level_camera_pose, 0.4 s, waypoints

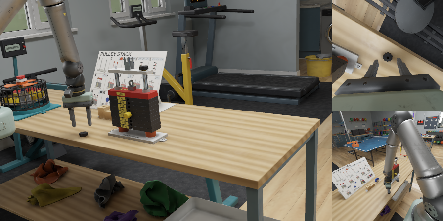R -377 459 1475, 0 100 0, -100 0 4, 52. Base. Camera 1294, -3 28 96, 100 9 0
R406615619500600500400500504052 B500500500

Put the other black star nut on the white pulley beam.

R406625619500600500401500488052
